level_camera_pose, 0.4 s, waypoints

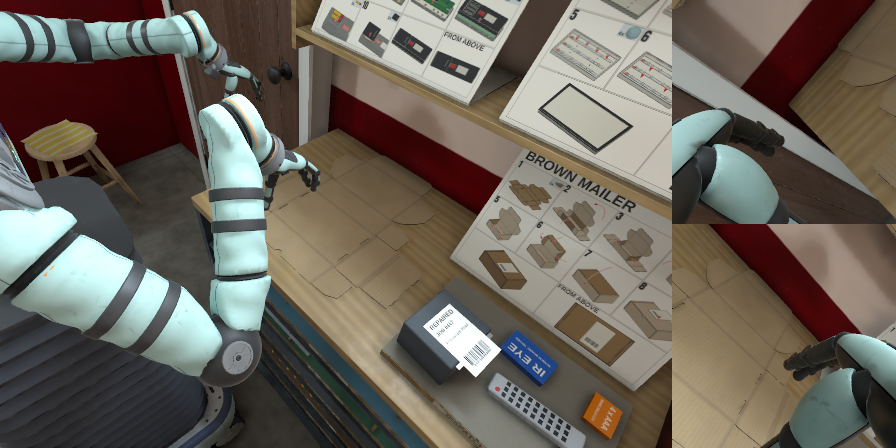R -53 456 503, 0 100 0, 75 1 66, 81, tips 13 -10 103, 18 89 104, 3 90 105. L -203 484 872, 0 100 0, -76 0 -66, 81, tips 13 10 103, 18 -89 104, 3 -90 105. Base. Camera 1536, 5 72 69, 100 -7 0
R487614376500600500575501566081t500500500i500500500m500500500 L449621468500600500424500434081t500500500i500500500m500500500 B500500500

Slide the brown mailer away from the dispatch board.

R486614376500600500575500566081 L449621468500600500425500434081 B536522537
